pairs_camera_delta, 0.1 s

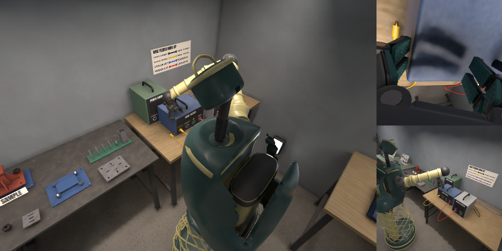R -100 -89 1536, 21 53 82, 70 -67 25, 92. Base. Camera 1124, 1 -77 -64

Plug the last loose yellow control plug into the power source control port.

position x=+8 y=-5 z=+4 rotation rx=+0.2 ry=+0.1 rz=-0.4 grip=-2 | base forward=+0 left=+0 turn_left=+0.1
